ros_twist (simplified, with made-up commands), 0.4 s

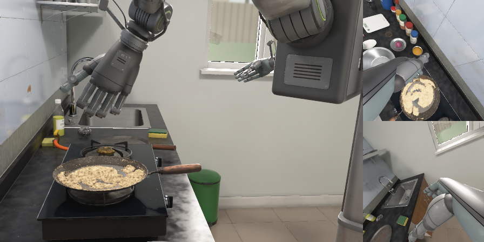R 613 -564 345, 63 57 -53, 64 -77 -7, 114, tips 18 -13 147, 25 124 148, 5 125 149, -15 125 145, -33 123 122. L 454 509 386, 73 -24 -64, 28 -75 60, 0, tips 76 -114 95, 28 -96 125, 5 -100 132, -16 -94 126, -38 -82 108. Camera -245 1108 550, 57 -79 -24, -80 -59 5

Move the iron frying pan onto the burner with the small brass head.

right_twist: {linear: {x: 0.000, y: 0.000, z: 0.000}, angular: {x: 0.00, y: 0.00, z: 0.00}}
right_gripper: {position: 0.114}
right_thumb: {thumb_x: 0.000, thumb_y: 0.000, thumb_z: 0.000}
right_index: {index_x: 0.000, index_y: 0.000, index_z: 0.000}
right_middle: {middle_x: 0.000, middle_y: 0.000, middle_z: 0.000}
right_ring: {ring_x: 0.000, ring_y: 0.000, ring_z: 0.000}
right_little: {little_x: 0.000, little_y: 0.000, little_z: 0.000}
left_twist: {linear: {x: -0.044, y: -0.011, z: -0.091}, angular: {x: -0.74, y: -0.07, z: 0.78}}
left_gripper: {position: 0.000}
left_thumb: {thumb_x: 0.000, thumb_y: 0.000, thumb_z: 0.000}
left_index: {index_x: 0.000, index_y: 0.000, index_z: 0.000}
left_middle: {middle_x: 0.000, middle_y: 0.000, middle_z: 0.000}
left_ring: {ring_x: 0.000, ring_y: 0.000, ring_z: 0.000}
left_little: {little_x: 0.000, little_y: 0.000, little_z: 0.000}
